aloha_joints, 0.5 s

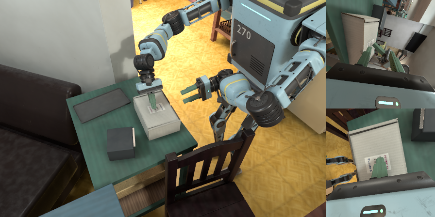R joints 78 16 -78 61 91 -63 -51, 566 -21 97, 2 50 -87, 100 -4 0, 0. L joints 78 20 -115 119 -19 -98 -161, 435 34 152, 96 -11 -25, 25 -3 97, 50. Torso joints 502. Base. Camera 837 669 856, -29 -63 -72, -91 42 0
[1.359, 0.346, -2.015, 2.072, -0.337, -1.708, -2.816, 0.46, 1.370, 0.275, -1.368, 1.057, 1.590, -1.102, -0.889, 0.00, 0.502, 0.000, 0.000, 0.000]

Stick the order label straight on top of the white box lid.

[1.374, 0.418, -2.041, 2.215, -0.368, -1.783, -2.835, 0.46, 1.353, 0.293, -1.373, 1.096, 1.576, -1.089, -0.867, 0.00, 0.502, 0.000, 0.000, 0.000]
